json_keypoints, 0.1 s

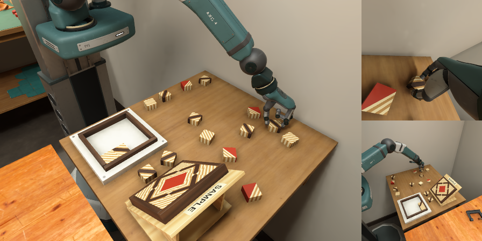R 732 275 26, 4 -8 -100, 88 47 0, 20, tips 16 22 124, 15 71 125, 7 43 65. Base. Camera 913 -381 575, -51 54 -67, 73 68 0
{"arm": {"points": [726.6, 284.2, 145.6, 714.0, 265.6, 26.1, 749.2, 284.4, 26.1], "thumb": [15.6, 22.2, 124.2], "index": [15.2, 71.1, 125.2], "middle": [6.7, 43.4, 65.2]}, "base": [0.0, 0.0, 0.000]}

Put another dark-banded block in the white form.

{"arm": {"points": [718.6, 293.5, 143.4, 720.2, 269.2, 25.3, 741.1, 283.9, 25.3], "thumb": [15.7, 28.4, 123.2], "index": [16.0, 65.0, 124.2], "middle": [6.7, 44.4, 64.7]}}
